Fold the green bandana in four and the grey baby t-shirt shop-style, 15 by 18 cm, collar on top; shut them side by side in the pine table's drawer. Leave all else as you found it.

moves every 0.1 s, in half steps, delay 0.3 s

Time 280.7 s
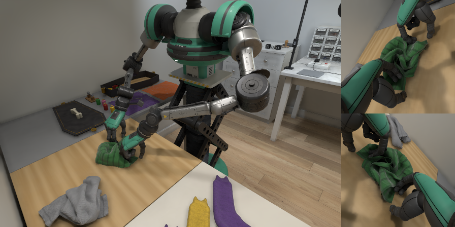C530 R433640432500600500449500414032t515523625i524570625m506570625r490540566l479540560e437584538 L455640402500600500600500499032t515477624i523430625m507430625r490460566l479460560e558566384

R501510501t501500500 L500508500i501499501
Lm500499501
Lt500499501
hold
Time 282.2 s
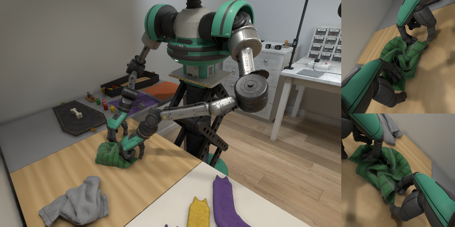C530 R434641431500600499433499426032t515524624i524570625m506570625r490540566l479540560e442589535 L454641402500600500600500499032t515477624i524430625m506430625r490460566l479460560e558567385

R500504500i500500501 Lm501499500
hold
Rt500502500i500498500m500498500 Lt500498500i500501500m500503500
Rt500507499i500496499 Lt500497500i500502500m500502500r500500499
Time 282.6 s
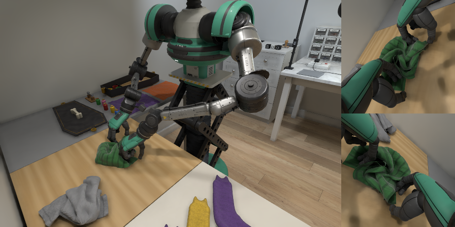C530 R435641431500600499425500434032t516524624i524571625m506570625r490540566l479540560e445591533 L454641402499600500600501499032t515476624i524430626m506429625r490460566l479460560e558567385

R500508500t500518495i499491498m500493498r500500497l500500498 Lt501488497i499507498m500506498r500500497l500500498
Rt502530489i498485496m500487495e496498499 Lt500497500i500504500m500504500r499500500l500501500
Rt503532486i498483495m500485494r500500497l500500497 Lt500493499i499504499m500504499r499500500l500500499
Rt502517493i499490497m500491497r500500497 Lt502483495i499509498m500509497r500499498l500500498
Rt498479508i502508503m500508505r500500502l500500502 Lt503471488i498515495m499514494r501500497l501500497
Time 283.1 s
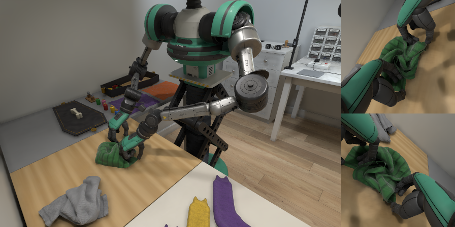C530 R435641431500600499425500434015t516535622i523565624m506565624r490540565l479540559e445591533 L454641402500600500600501499020t516469623i524434625m506433624r490460565l479461559e558567385

Rt498480508i501508503m500508505r500500504 Lt503473487i498516495m499515494r500500497l501499497
R501502501i501505502m500505503r500501503l500500502 Lt502486493i499510497m499509497r500500497l501499498
Rt499496502i501500502m500498501r500500501 Lt498517508i501494503m501493506r500500504l500500503
Rt500505499i500501500m500498499r500500499 Lt499514507i501495502m501493505r500500504l500501504
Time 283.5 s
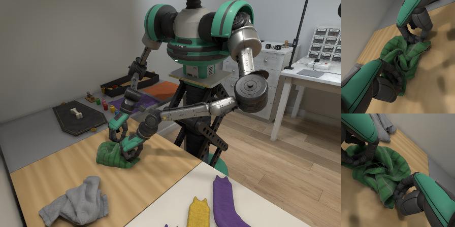C530 R435641431500600500425500434003t516542621i523559623m506560623r490540564l479539558e445590533 L455641402500600500600500499000t517451617i522443622m506445620r490460563l479461557e558567385

Rt501515495i499496498m500493497r500500497l500500498 Lt500502502i500501500m501499501r500500501l500501502
Rt502519493i499494497m500492496 Lt499506502i501497502m500497502r500500501l500500501
Rt503523489i499489496m499489495r500500497l501500497 Lt499503501i501500501m500500501
Rt503522488i498488496m499489495r500500497 Lt500498500i500498501m500501500r500500501
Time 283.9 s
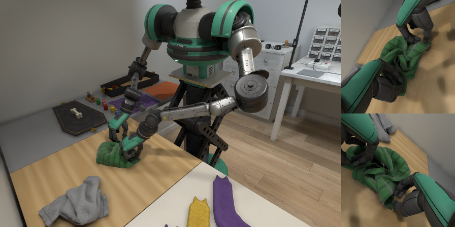C530 R435641431500600500425500434003t515541622i523559624m506559624r491540565l479540559e445590533 L455641402500600500600500499003t516460623i523442624m506443624r490460565l479461559e558567385

Rt499487505i501505502m500504503r499500503l500499503 Lt501488496i499502499m500505498r500500497l500500498
Ri501502502m501504504 Lt501486495i499504498m500506497l501500497
Ri501501502l500500503 Lt501492497i500503499m500504498r500500497
Ri501500502 Lt500497499i500501500m500501500r500500497l501499498
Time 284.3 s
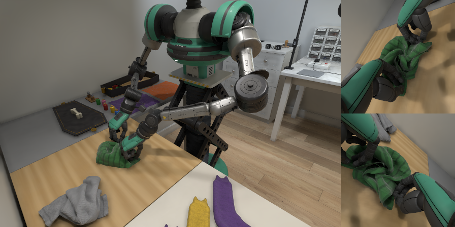C530 R435641431500600500425500434000t516551619i523557623m505553621r491540561l479540556e445590533 L454641402500600500600500499001t516460623i523443624m506444624r490460566l479461559e558567385

Rt501509497i500500499m500496498r500500499l500500499 Lt500498500l501500498
Rt502519493i499496498m499491496r500500497l501500497 Lt500499500r500500497l500500498
Rt504529486i498490495m499487493 Lt501489495i499505498m499506497l500500498
Rt504529483i497486494m499486492r500500497l501501497 Lt503476487i498512495m499512493r500499498
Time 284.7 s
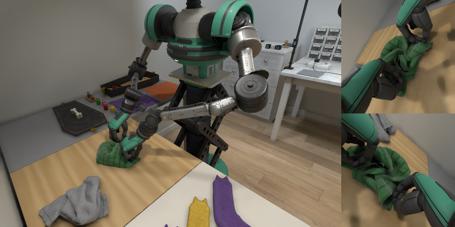C530 R435641431500600500425500434001t515540623i523555625m506557625r490540566l479539560e445590533 L454641402500600500600500499000t516454621i523444624m506446624r490460561l479460556e558567385

Rt504528483m499487492r500500497l501500497 Lt504470481i497516493m499515491l500499498
Rt499493504i501500502m501500503r500500504l500500503 Lt504472482r500499498
Rt499493505 Lt504474484m499513493
Ri501498501m500499502 Lt499508505i502500502m501498504r500501508l500501507
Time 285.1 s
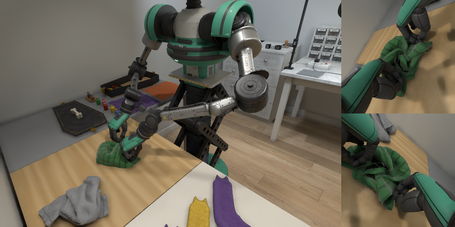C530 R435641431500600500425500434000t516551620i523556624m506550622r490540561l479540556e445590533 L454641402500600500600500499000t516450620i523445624m506449622r491459559l479460553e558567385

Rt498501501i500496500m500496500l500500501 Lt500507505m501498504
Ri500495500m500496500 Lt499505504i501502501m501500503l500501506
Ri500494500 Lt499499501i500505500m501504501
Ri499493499 Li500506500
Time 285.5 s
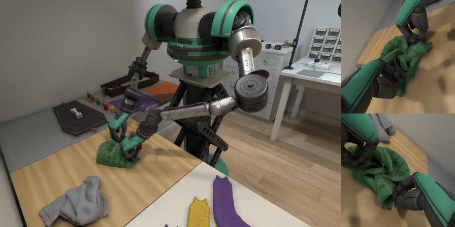C530 R435641431500600499425500434000t517546624i524555625m506550625r490540566l479539559e445590533 L455641402500600500600500499000t516453622i523445625m506450624r491460562l479460556e558567385

Rt499510497i498494498m499495498r500500499 Li500507499
Rt501526489i496487494m498487493r500500497l500500498 Lt499492498i499507498m499505498
Rt504540478i494480490m497481488l501500497 Lt501476490i496514494m498511493r499499498l500500498
Rt505543475i493479489m497481487r500500497 Lt503462479i493521490m497518488r500500497l501500497
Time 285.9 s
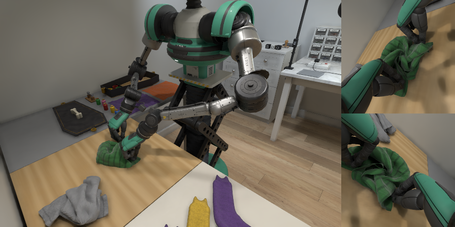C530 R435640431500600499425500434000t517545625i525552626m507548626r490540566l479539560e445590533 L454641401500600500600500499000t517455625i524447626m507452626r491460566l479461560e558567385

Rt505541475r500500497l501501497 Lt504458475i492523489m497519487r500500497
Rr500500497 Lr500500497l501499497
Rr500500497l500500498 Li492522489r500500497
Rr500501497l500500498 Lt505462476r500500497l500500498
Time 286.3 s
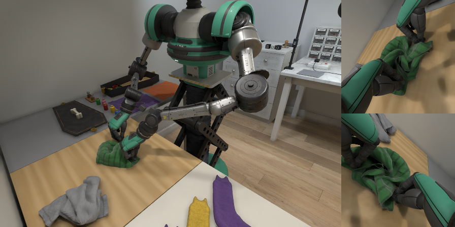C530 R435641431500600499425500434000t516549624i524551626m506546625r490540563l479539557e445590533 L455641402500600500600500499000t516451624i525449626m506456624r490460564l479461557e558567385

Rl500500498 Lr500500497l500500498
Rr500501497l500501498 Lt506465478m498510493l500500498
R500500500500500500500r500501498l500501498 L500500500500500500500r500499497l500499498
Ll500499498
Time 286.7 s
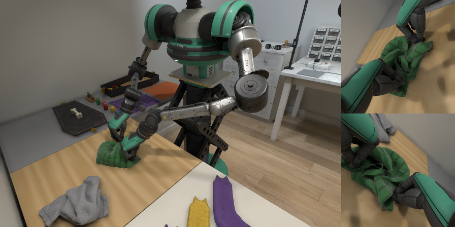C530 R435641431500600499425500434000t516550624i525551626m506546625r490540559l479540554e445590533 L454641402500600500600500499000t515447623i525451625m505461620r490460560l479460555e558567385

Rr500501499l500501499
Rr500501499 Lr499499499l500499499
Rr499501499 Ll500499499
Rr499501499 Lr500499499
Lr500498499
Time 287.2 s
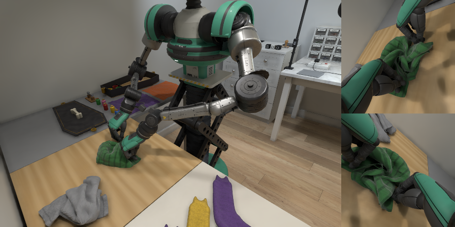C530 R435640431500600499425500434000t516550624i525551626m506546625r490542556l478542551e445590533 L454641402500600500600500499000t515447622i525451625m505461620r490459557l478459552e558567385

hold
R500498500 L500498500
R500494500 L500494500
R499488501 L501488499
R499482501 L501482499
R500478503 L503478500
R500476503 L503474500
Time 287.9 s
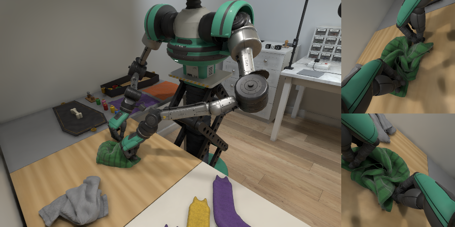C530 R435640431500600499425500434000t516550624i525551626m506546625r490543556l478542551e445590533 L454640402500600500600500499000t515447622i525451625m505461620r490457556l478458551e558567385

R499474504 L503474500
R499474504 L503474500t500510502i499499500m501488505r500501502l501501502
R499474504t499493501i499499500m500504500r500499504l501499503 L503476500i500498500m501487504r500502505l501502504
R499476501t498493500i499500500r500498506l501498505 L504478499t500510502i500499500m500488504r500502507l501502506
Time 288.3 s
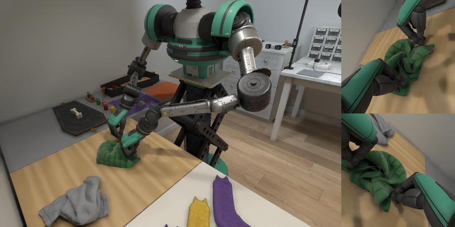C530 R435635431500600499425500434000t516550624i525551626m506546625r490543556l478542551e444590534 L455636401500600500600500499000t515447622i525451625m505461620r490457556l478458551e559565384

R499482501t498493500i500499500m499504501r500498507l501498506 L503482500t500503500i499504499m500492503
R500488500t498497499r500499505 L501486499t499503500m499493504r500499498l500499499
R499492501t498500499i500499500 Lt499505501i499503499m499492504r500500497l500499498
R500496500i499498499m500502500 L500496500t499506501i499502499m499492505r500500499
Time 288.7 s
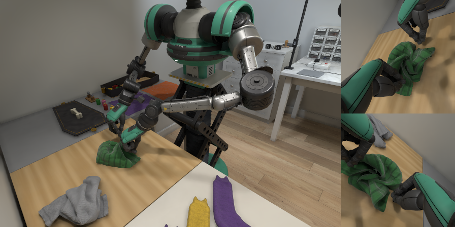C530 R435631432500600499425500434000t516546624i525552626m506548624r490541560l478540555e443589534 L456631401500600500600500499000t516449622i526447626m505458620r490459562l479460556e560563383

Rt499501499r500501499l500500499 Lt499505501l500500501
Rr500501498l500500498
Rm499502501r500501497l500501498 Li500501500
Lt498505501i501500500m499493504l501500500
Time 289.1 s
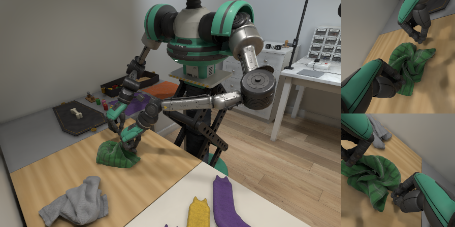C530 R435629432500600499425500434000t516545623i525552626m505548624r490540564l479539558e442589534 L456630401500600500600500499000t516450621i526449626m505458619r490459560l479460555e561563382

Rt499500500 Lt498513503i502491502m499489505r500501502
Rl501500499 Lt497529506i502471503m498474509r500505515l502504507
Lt495550505i500458501m496454509r498487548l502501530
Lt499549499i498461497m499448501r494451558l497476550
Lt501534496i497476496m500465498r497431540l491438539
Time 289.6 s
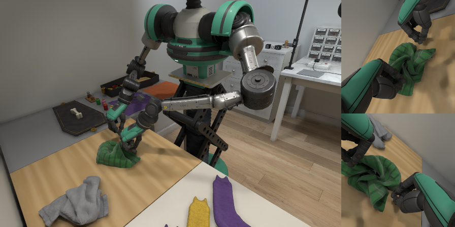C530 R435629432500600499425500434000t516546622i525552626m504548624r490541561l478540556e442589534 L456630401500600500600500499000t516455622i528443627m504453622r490460562l479460556e561563382

Lt502517496i496487496l491442517
Li496492497m501493498r502477498l496464497
Lr501493498l500487494
Li498496499l501492496
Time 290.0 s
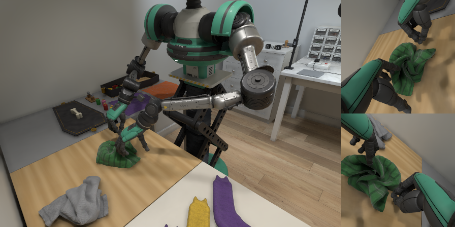C530 R435629432500600499425500434000t516546622i525552626m504548624r490541561l479540555e442589534 L456630401500600500600500499095t514509624i526400626m502398627r486406624l473420610e561563382

Ri500499500
Rt499492501i501508502m499499498 Lt501500500
Rt499476504i500526503m499492484r500500501l500500501 Lt501499501i499499500m501500500
Rt497454503i496543500m500492464r500500502l500500502
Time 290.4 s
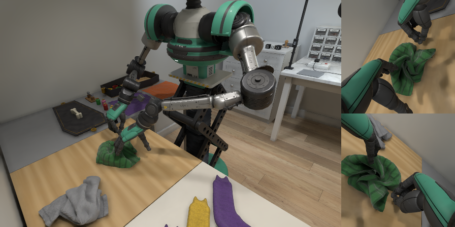C530 R435629432500600499425500434000t516546622i525552626m504548624r490541561l479540555e442589534 L456630401500600500600500499096t514513623i522396625m503393626r487393622l472399604e561563382

Rt498457500i494541497m499498461r500498503
Rt501467497i494524496m501506472r500498503l500500502
Rt502484497i495513496m501505488r500499503l500500502
Rt501491498i495506497m501502495
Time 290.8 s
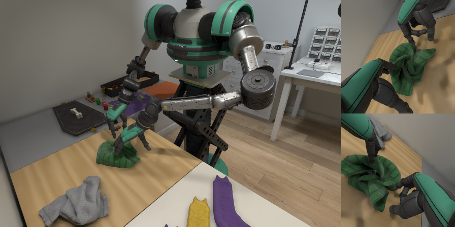C530 R435629432500600499425500434034t514513627i524586629m503538596r490541562l478540556e442589534 L456630401500600500600500499096t515513623i521395625m504393626r487393622l472396603e561563382

Rt500495499r500501501
Rl500499501
Rt500499500i499500500m501500499
Rt500510502i499489502m501499499l501499501 Lt500493502i500504501m500504500r500504500l500503502
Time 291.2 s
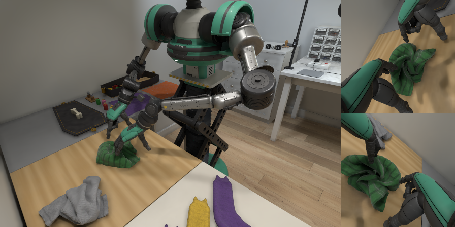C530 R435629432500600499425500434071t515489623i517605624m505544576r490540566l478540558e442589534 L456630401500600500600500499096t515512623i521396625m504393626r487393622l472396603e561563382

Rt500513502i499483502 Lt500487502i500509501m500510500r500510500l500507504
Rt500512501i500483501 L500500500500498500500t500486501i500510500m500512500r500512500l500509505
R501500499500498500500t500511500i500486501 Lm500511500r500512500l500509504
Rt500510499i500487500 L499500499500498500500i500503498m500512500r500512500l500511503
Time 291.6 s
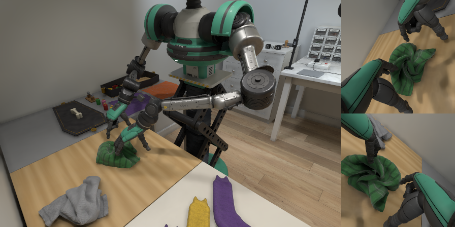C530 R435629432500600499425500434064t515492624i515599625m506544575r490540566l479539560e442589534 L456630401500600500600500499096t515508624i521400626m504396625r488396622l472398604e561563382

R503502500500496500500t500512500i500488500 L500500497500496500500i500506499m500512500r500512500l500512501
R503502500t500512500i500495500 L500500497t500513498i500511500m500512500r500512500l500510500
R503502500500496500500t500507500i500498500 L499500499500496500500i500511500m500512500r500512500l500507499
R503500500t500510499i501488498m500500498r500500499l500500499 L499500499500496500500t500509499i500511500m500505500r500505500l500502499
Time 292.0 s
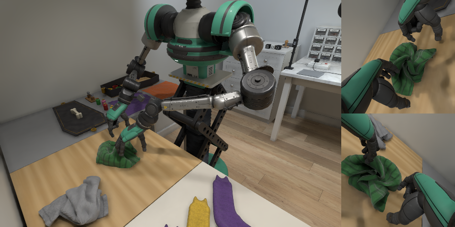C530 R435629432500600499426500433039t515507624i515579625m506544575r490540566l479539560e442589534 L456630401500600500600500500070t515495626i521409626m504411626r488412622l472413610e561563382

R503500500500496500500t500499500i500497500m501500500r500500501l500501500 L499502499500496500500i500505500m500505500r500504500l500503500
Rt500503500r500500501l500500501 L500502497500496500500i500505500m500503500
R501502499500496500500t501511498i501491498m500500499r500500499l500500499 Lt500491501i500503499m500503499
R503502497t500500501i500501500m499500500r500500499l500499500 L499500499500496500500t500498501i500501500m500501500
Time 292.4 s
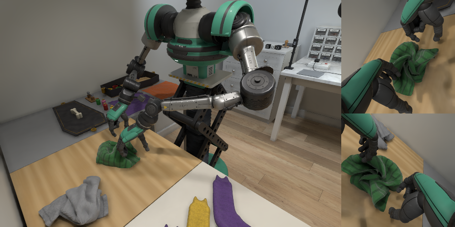C530 R435630432500600499427500432023t515519624i516570625m506543573r490540566l479539559e442589534 L455630400500600500600500503070t515508624i521423626m504423626r488424622l473422609e561563383

R503502497500498500500t500499501 L499500499500496500500t500495500i500501500
R503500500500498500500m500500501r500500501l500500501 L499500499500496500500t500492499
R503500500501496501500 L500500497500496500500
R503502500 L499502499500496500500t500491499
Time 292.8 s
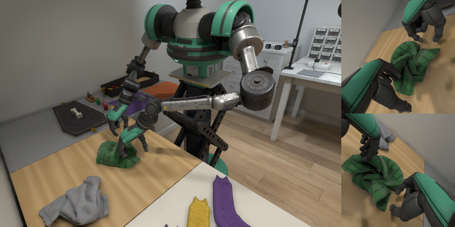C530 R436630431500600499429500430019t515522624i516569625m506543573r490540565l479539559e442588534 L455630400500600501600500506063t515504625i521426625m504426625r488426622l472424609e561564383

R501502499500496500500 L499502499500496500500t500489500
Lt500486500
R503500500500498500500 L500500497500498500500t500487499i500506499m500503499
R503500500500498500500 L500500500500496500500t500499500i501500500m500501500
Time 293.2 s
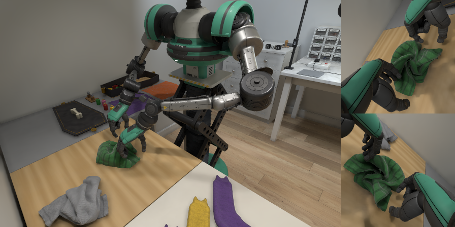C530 R436631431500600500430500428023t515520625i515573625m506543574r490540566l478539560e442588534 L455631400500600501600500508052t515493624i521427625m504426626r488426622l472424609e561564383

L500500500t500498500i500499500
R500500500500498500500 Lm500499500
hold
hold
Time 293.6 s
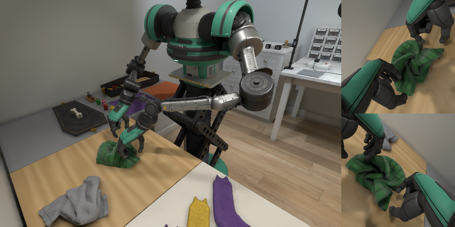C530 R437631431500600500432500427023t515520625i515573625m506543574r490540566l478539560e442588534 L455631399500600501599500511039t515482624i521429625m504428625r488426622l472424609e560565383

R500514500 L500514500
R500528500 L500528500
R501534501 L501534499
R500530500 L501530499
R501526501 L500524500
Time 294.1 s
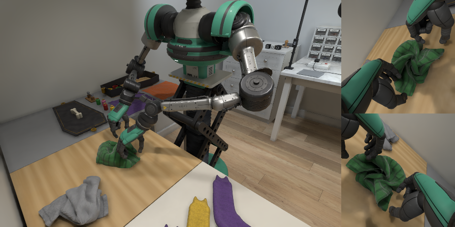C530 R437632431500600500432500427023t515520625i515573625m506543574r490540566l478539560e442588534 L455632399500600501599500511038t516480624i521427625m504427625r488426622l472424609e560565384

R501520501 L501520501
R500514500 L500514500
R500512500e497498497 L500514500
R501508499 L500510500
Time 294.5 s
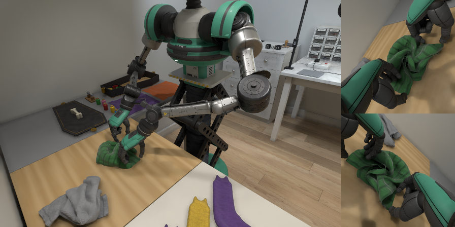C530 R437638431500600500432500427023t515520625i515573625m506543574r490540566l478539560e443589535 L455638399500600501599500511038t516480624i521427625m504427625r488426622l472424609e560568385

R500506500 L500508500
hold
Rt500501499
hold
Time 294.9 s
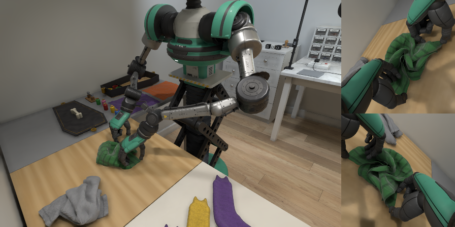C530 R437640431500600500432500427023t515520625i515573625m506543574r490540566l478539560e443589535 L455641399500600501599500511038t516480624i521427625m504427625r488426622l472424609e559569386

Li501499500
hold
Rt500503500i500497500 Lt499499500i500499500r500504500l500504500
Rt501513498i501488498m500500498r500500498l501500498 Lt500493499i500503500m500501500r500506500l500506500
Rt502525494i503476493m500500497r500500497l501500497 L500504500t501483497i499508499m500504499
Rt504536487i505466486m500500497r500500497 Lt503470491i499516497m500508498
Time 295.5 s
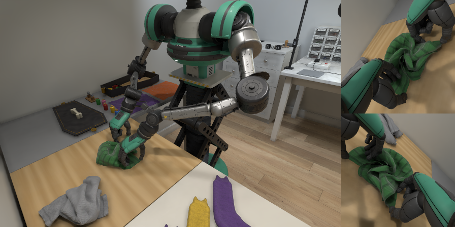C530 R437641431500600499432500427023t515520624i515573625m506543574r490540566l478539560e443589535 L455641399500600500599500511038t516480624i521427625m504427625r488426622l472424609e559569386

Rt502523491i503479491m500500497r500500497l501500497 Lt503466486i499520494m500511497r500503500l500503500
R500500500t501509497i501492498m500500497r500500497 L503502500t502480492i500513496m500509498r500505500l500505500
Rt501507498i501494499m500500498r500500498 Lt500496500i500506499m500505500r500506500l500506500
Rt500499501i500502501m500500502r500500501l500500501 Lt500503503i500504500m500502501r500505500l500505500
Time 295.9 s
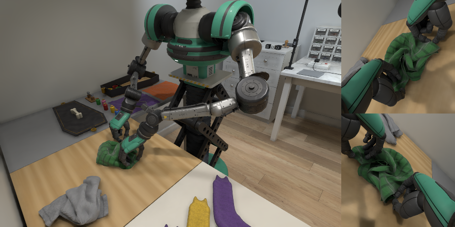C530 R437641431500600500432500427000t516539620i518554621m506543571r490540564l479539557e443589535 L454641399500600501599500511015t517463621i520435624m504431624r488432622l472430609e559569386

Rt499492503i498509503m500500502r500501504l500500503 Lt499506503i500503500m500501501r500504500l500504500
Rt499490503i498512503m500500502 Lt499508504i500501500m500500501r500501500l500501500
Rt499493502i498509503m500500502r500500502l500500503 Lt499511504i500498501m500499501r500499500l500498500
Rt499494502i498506502m500500502r500500502 Lt499512504i501496502m500498501r500497500l500497500
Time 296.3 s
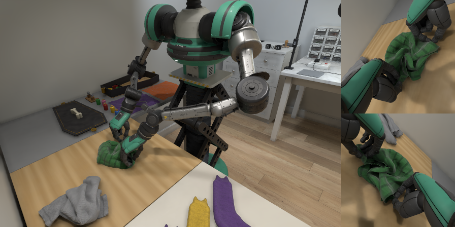C530 R437641431500600500432500427000t516539621i517554622m506543569r490540562l479539556e443589535 L455641399500600500599500511000t517452618i520440624m504438624r488438622l472436609e559569386

Rt500499501i499503501m500500503 Lt499507503i501497502m500500502r500499500l500499500
Rt500504500i500498500 Lt500499500i500498500m500499500r500504500l500504500
Rt501516496i502486496m500500499r500500497l500501498 Lt501491497i500503499m500502499r500505500l501505500
Rt503525491i504477491m500500497l501500497 Lt501489497i500504499m500503499r500505500l501505500
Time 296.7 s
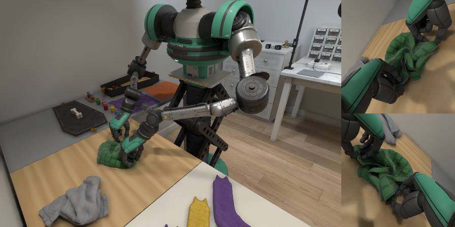C530 R437641431500600499432499427007t515531624i515563625m507543572r490540566l479539560e443589535 L455641399500600500599500511012t515466623i521440624m504438625r488437622l472435609e559569386

Rt502520493i503482493m500500497l501500497 Lm500502500
Rt502510496i502490496m500500497r500500497l501500497 Lm500501500
Rt501506498i501494498m500500497 Lt500500501
Rt501503499i501497499m500500497r499500497l500500498 Lt499502501i500499500
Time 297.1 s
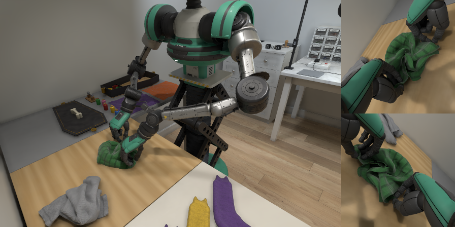C530 R437641431500600500432500427000t515541622i516555623m507543572r490541564l479539558e443589535 L455641399500600501599500511003t516459622i521442624m504440624r488442622l473440609e559569386

Rt501500500i500499500m500500497r499500497l500500498 Lt499503501r500501500l500501500
Rt501499501i500501501m500500497 Lt499504501i500499501m500500501
Rt500498501i499502501m500501498r500501499l500501499
Rt500498501i499503501m500501500l500501500 Lt500503501i500498501
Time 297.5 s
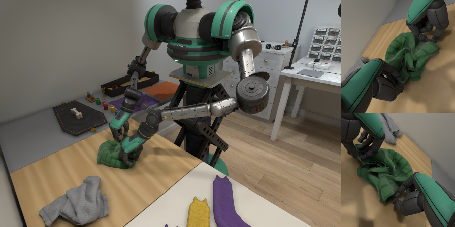C530 R437641431500600500432500427000t515541622i517556623m507543568r490540561l479539555e443589535 L455641399500600501599500511001t516458622i521442624m504440624r488443622l473441609e559569386

Rm500500502r500501501l500500502 Lr500501500l500501500
Rm500499503r500500502
Rm500499503r500500503l501499503
Rt500503499i500497499 Lt500496499i500501500m500501500
Rt501508497i501492497m500501499r500501499l500501499 Lt501492497i500503499m500502499
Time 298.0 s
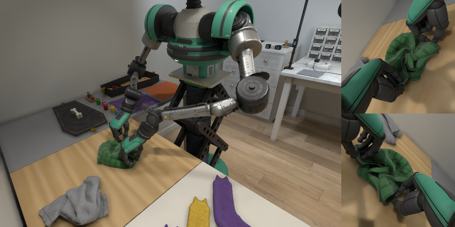C530 R437641431500600500432500427000t515539623i516557624m507544567r490541559l478540554e443589535 L455641399500600500599500511006t515462623i521442625m504441625r488444622l473442609e559569386

Rt501511496i502490496m500500497r500500497l500500498
Rt501512496i502489496r500500497l500501498 Lt501494498i500503499
Rt503522490i504478490m500500497r500501498l500501498 Lt502484493i499509497m500505498
Rt505532481i507468481r500501498 Lt504472484i499516493m500508496
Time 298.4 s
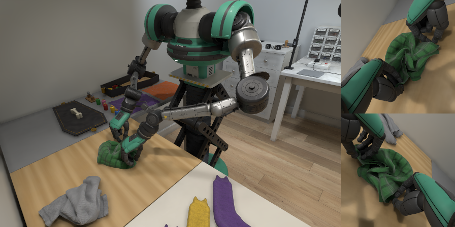C530 R437641431500600500432500427000t515540623i516556624m507543569r490541562l479540556e443589535 L455641399500600500599500511001t515459623i521443624m504442624r488445622l473443609e559569386

Rt505533481i507467480m500501498r500501498l500501498 Lt505469482i499518492m501509496
Rm500501498r500501498l500501498
Lr500501500l500501500
Rt503493504i499507503m499499504r500499503l501499503 Lt504470482i498520491m500509496
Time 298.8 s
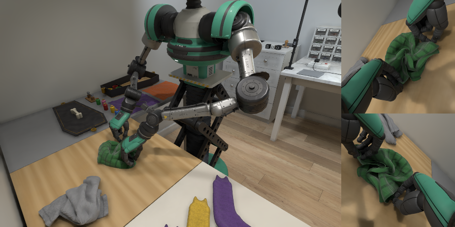C530 R437641431500600499432499427000t515542622i517555624m507544565r490542558l478541553e443589535 L455641399500600501599500511000t516456621i521443624m504443624r488445622l473443609e559569386

Rt503497504i499504503m499499511r500498509l501497508 Lm500510496r500501500l500501500
Ri499502503 Lr500501500l500501500
Rt502503501i500498501 Li499521491
Rt502504500i501496500 Lr500501500
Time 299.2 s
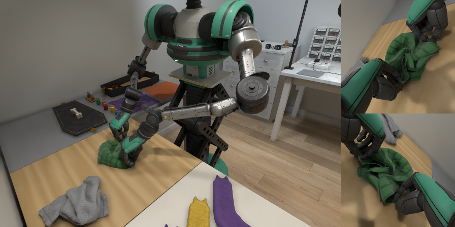C530 R437641431500600500432500427000t513543623i517554624m506544566r490542559l479541553e443589535 L455641399500600501599500511000t516454621i521442625m504443624r488446622l473444609e559569386

Rt502505500i501495499 Lt505470482
Ri501494498 Ll500501500
Rt503512496i502486495m500500499
Rt504528487i505471486m500500497r500500498l500501498
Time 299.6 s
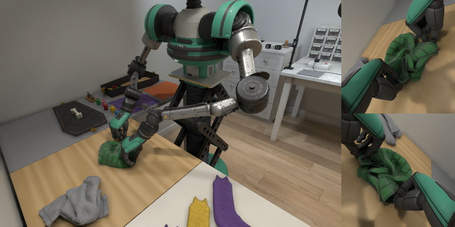C530 R437640431500600499432499427000t513543625i517554626m506544574r490541566l479539559e443589535 L455641399500600501599500511000t514454621i517441625m504443624r488447622l472445609e559569386

Rt507542477i508460475r500500497l501500497 Li503522491
Rt508543475i509459472m500500497l501500497
Rm500500497r500500497l501500497 Lm500510495
Rt512535479i506474480m500500497r500500497 Lr500501500
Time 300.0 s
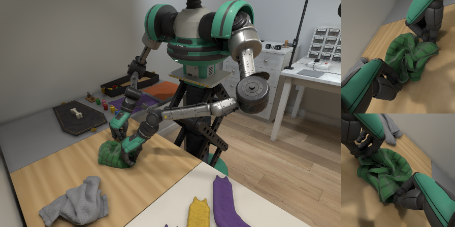C530 R437640431500600499432500427000t512545625i517551626m506544572r490541564l479539558e443589535 L455641399500600501599500511000t514454621i517441625m504443624r488447622l472446609e559569386

Rm500500497l500500498
R500496500m500500497r499500497l500500498 L501502499m501510495
Rt513532481m500500497l500501498 L501498499
R499496499t511517490i503488493m501499498r500501498 Li504523490
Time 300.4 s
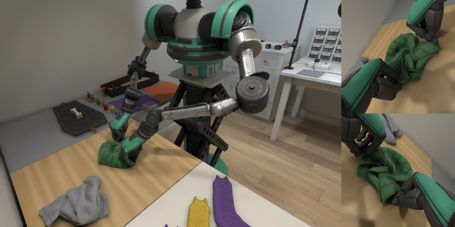C530 R437641431500600500432500427000t508555620i520536619m506547570r491541561l479539555e443589535 L455641399500600501599500511000t513454621i516441625m503444624r488448622l472446609e559569386

Rt508487504i498516507m501497500r500501500l500501500 Lt507470482
R500498500m500496502r500500503l500500503
Rt511527485i506476483m500498499r500501501l500500501
Rt512536480i507469476m500500497r500501498l500501499
